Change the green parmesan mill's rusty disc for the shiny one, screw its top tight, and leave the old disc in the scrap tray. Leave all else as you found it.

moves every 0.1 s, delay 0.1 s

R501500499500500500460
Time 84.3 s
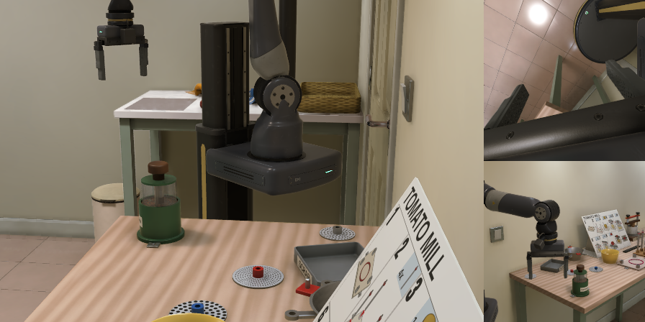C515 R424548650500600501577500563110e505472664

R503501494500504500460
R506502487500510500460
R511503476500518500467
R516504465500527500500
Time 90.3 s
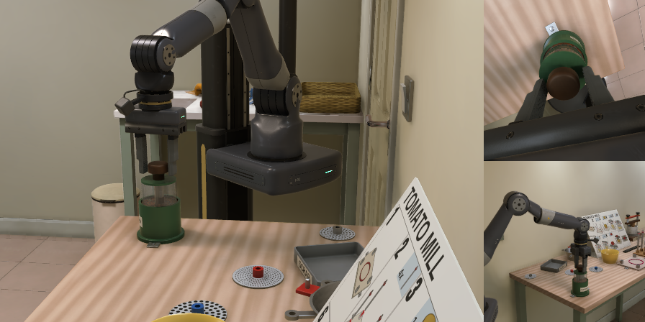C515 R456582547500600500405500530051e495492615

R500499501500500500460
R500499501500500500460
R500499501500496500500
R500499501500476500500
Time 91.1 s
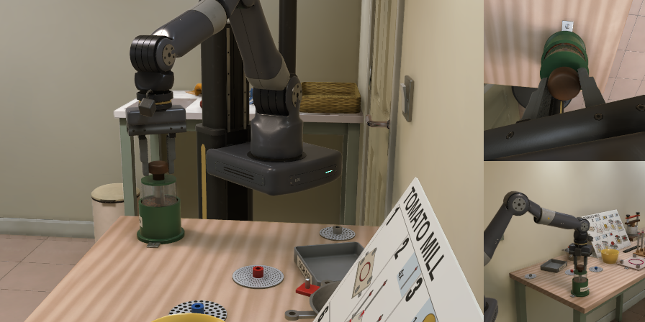C515 R456582547500600500406500465039e495492615

R500499501499445501500
R500499501499445501500
R500499501499445500500
R500499501499445500500
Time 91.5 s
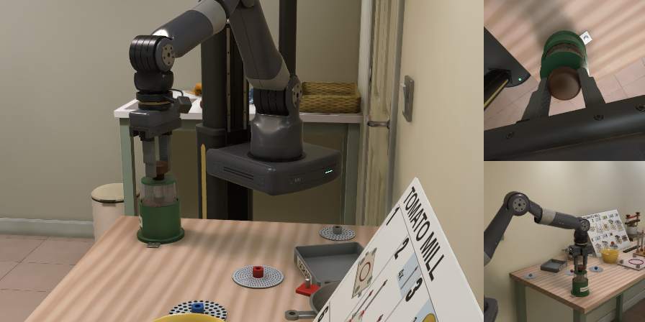C515 R456582547501600500463501407039e495492615

R500499501498446500500
R500499501498446500500
R500499501498445500500
R500499501498445499500
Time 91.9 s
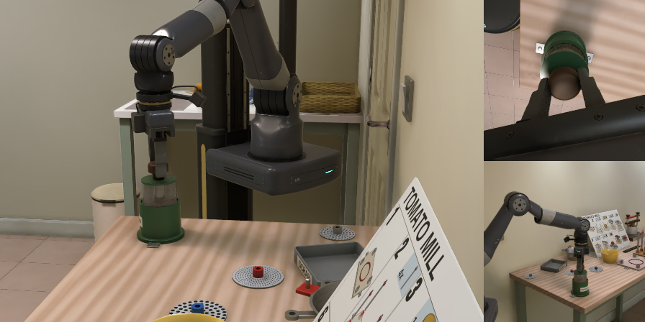C515 R456582547500600501543501410039e495492615

R500499501498445499500
R500499501498445499500
R500499501499445499500
R500499501499445499500
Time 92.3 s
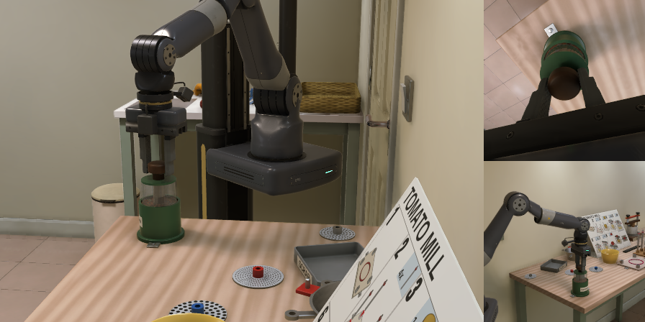C515 R456582547499600501596501472039e495492615

R500499501499445498500
R500499501499445498500
R500499501500445498500
R500499501500445499500
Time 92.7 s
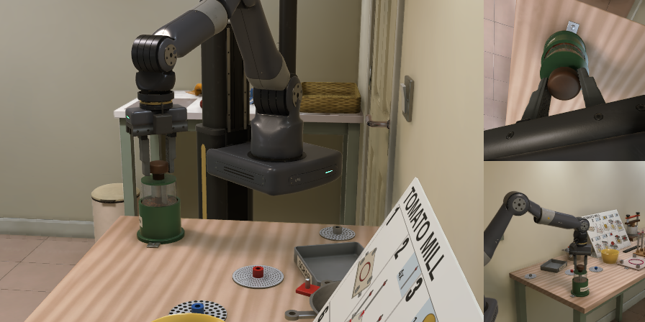C515 R456582547499600501585501553039e495492615

R500499501500446499500
R500499501500445499500
R500499501500444499500
R500499501500445499500
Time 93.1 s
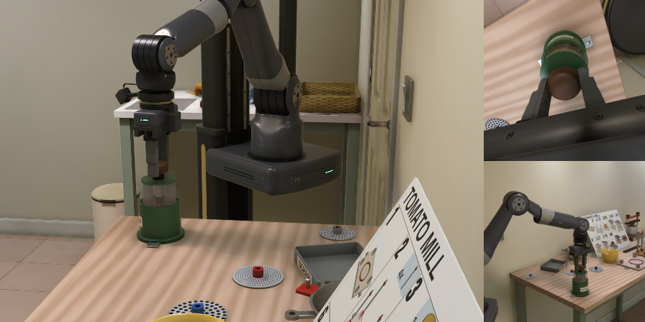C515 R456582547499600500518500598039e496492615

R500499501500445499500
R500499501500446500500
R500499501500449500500
R500499501500469500500
